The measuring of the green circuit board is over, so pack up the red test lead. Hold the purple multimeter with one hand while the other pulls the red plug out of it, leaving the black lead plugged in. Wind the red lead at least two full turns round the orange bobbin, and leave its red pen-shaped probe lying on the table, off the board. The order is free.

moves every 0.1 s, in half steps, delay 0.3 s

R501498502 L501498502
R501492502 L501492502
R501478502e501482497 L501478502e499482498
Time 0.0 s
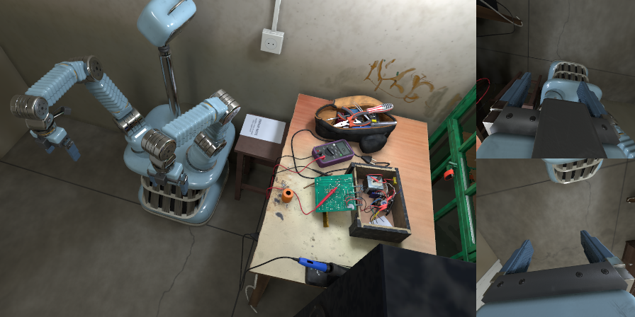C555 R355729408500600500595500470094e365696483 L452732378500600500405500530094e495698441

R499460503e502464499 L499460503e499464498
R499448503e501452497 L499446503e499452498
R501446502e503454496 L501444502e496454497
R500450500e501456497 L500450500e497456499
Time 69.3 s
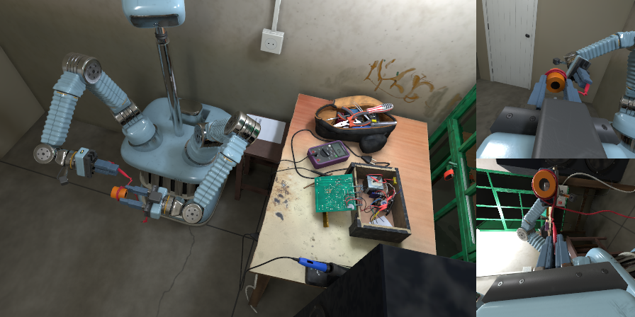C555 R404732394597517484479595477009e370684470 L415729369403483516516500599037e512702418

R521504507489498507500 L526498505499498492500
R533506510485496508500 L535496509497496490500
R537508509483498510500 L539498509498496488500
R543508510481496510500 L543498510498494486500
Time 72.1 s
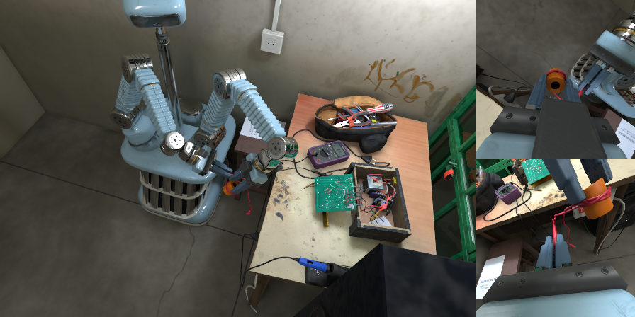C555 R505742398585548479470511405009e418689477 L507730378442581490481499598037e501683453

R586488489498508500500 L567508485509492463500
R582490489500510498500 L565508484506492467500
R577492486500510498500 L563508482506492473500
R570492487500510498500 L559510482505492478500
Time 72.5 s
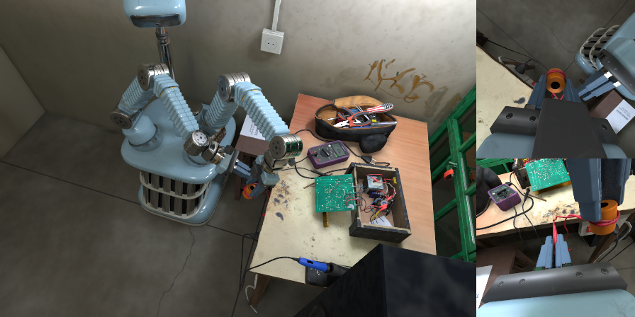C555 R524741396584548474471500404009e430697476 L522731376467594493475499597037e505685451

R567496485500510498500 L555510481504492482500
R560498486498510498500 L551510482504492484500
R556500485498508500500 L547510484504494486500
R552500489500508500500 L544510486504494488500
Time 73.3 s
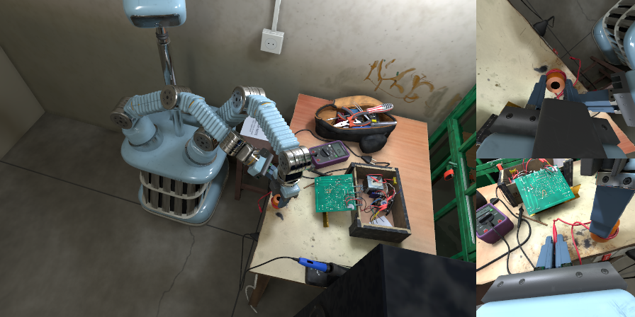C555 R552740390580548464459500409009e449718469 L545736368496600499465499594037e517692442

R506512499 L508508499e516510498
R496510499 L498506502e506502501
R494508499 L498504502
hold
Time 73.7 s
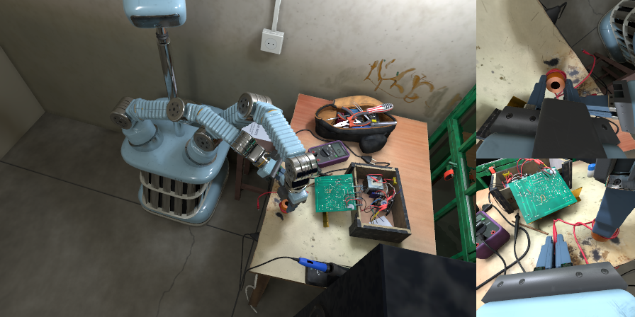C555 R559742388578547459454500411009e453729463 L551738366500600501462499592037e522696439

R498502502 L500500502
hold
hold
hold
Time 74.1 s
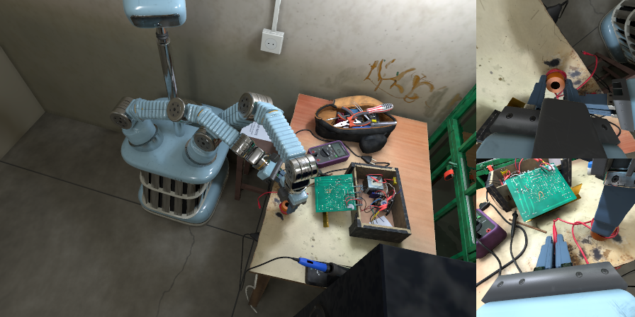C555 R559744387578547459454500411009e454728464 L551740366500600500462500592037e522696439

R498496502
hold
hold
R498498502500500500510
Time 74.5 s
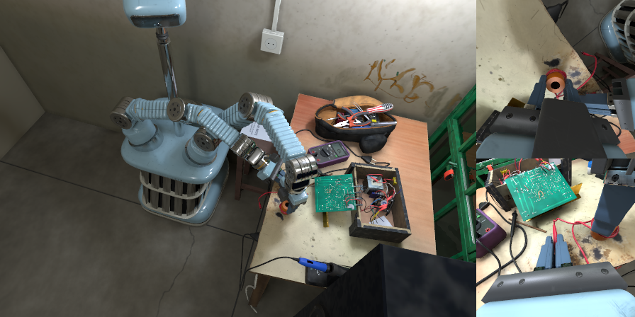C555 R559745387578547459454500411009e454728464 L551740366500600500462500592037e522696439

hold
hold
hold
L498498502500500500510
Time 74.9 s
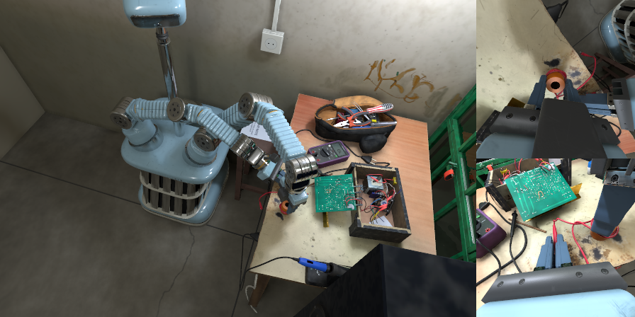C555 R559745387578547459454500411010e454728464 L551740366500600500462500592037e522696439

L498498502500500500507
hold
R497496504
L499494504
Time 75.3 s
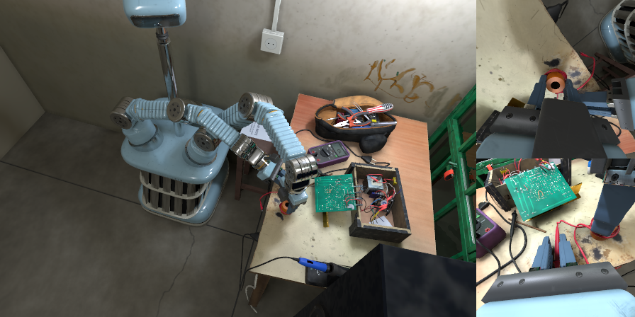C555 R559745387578547459454500411019e454728464 L551740366500600500462500592041e522696439

R496492503 L499492504
R493488505 L500488502
R489480507 L498480502
R485474510500500500503 L498472502500500500503
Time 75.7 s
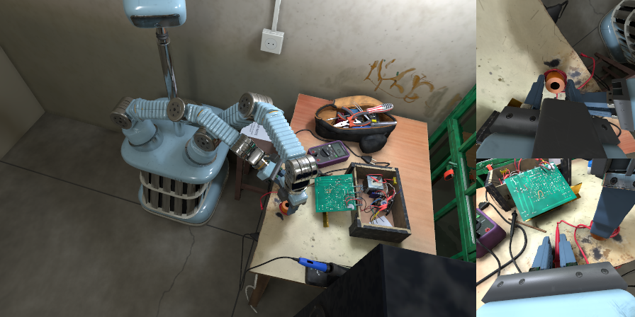C555 R559745387578547459454500411019e454728464 L551740366500600500462500592044e522696439

R473472508 L498460502
R459476509500500500505e487458535 L500452502500500500504
R441482506 L500444502
R428486509500500500505 L500440502
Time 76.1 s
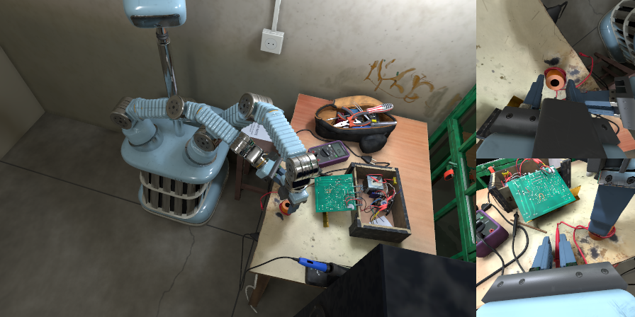C555 R557742388578547459454500411022e453725465 L551737366500600500462500592047e522696438

R420488508 L498450502
R422488508 L497464504
R437492506 L499480504
R459494505 L500490502
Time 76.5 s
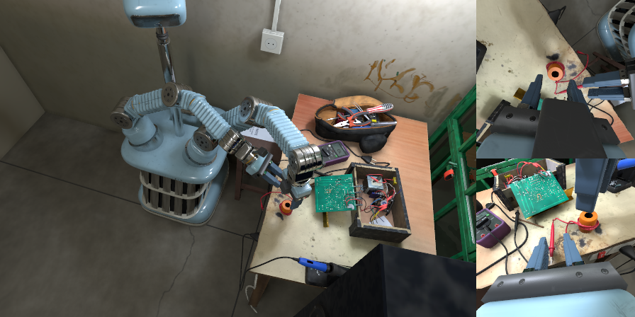C555 R547738389578547459454500411032e448714473 L551727366500600500462500592051e523698434

R479496503
hold
hold
hold
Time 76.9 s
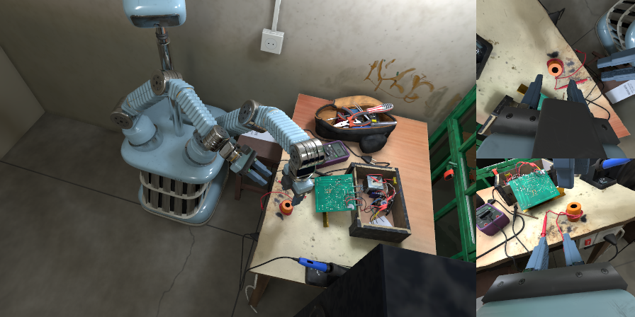C555 R535737390578547459454500411032e440704477 L551723366500600500462500592051e523699432

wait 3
L497494504
hold
R498496502
hold
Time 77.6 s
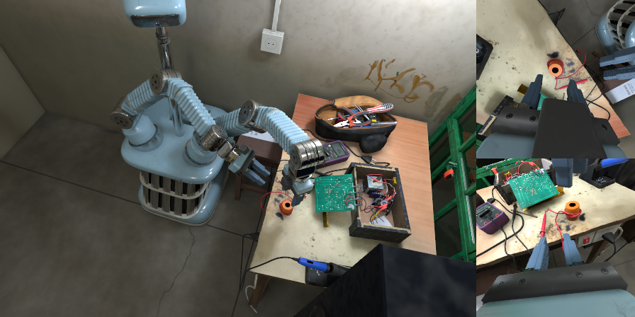C555 R534737390578547460454500411032e439703478 L551723366500600500462500592051e523700431

hold
hold
hold
hold
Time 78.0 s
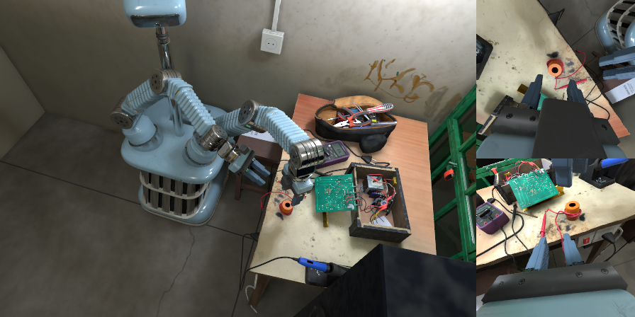C555 R534737390578547460454500411032e439703477 L551723366500600500462500592051e523699432

hold
hold
hold
hold
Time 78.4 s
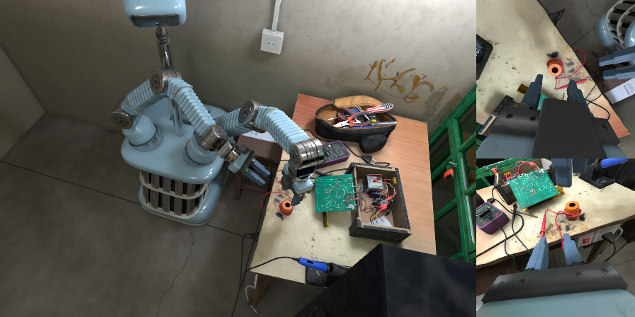C555 R534737390578547460454500411032e439703477 L551723366500600500462500592051e523699432

hold
hold
hold
hold
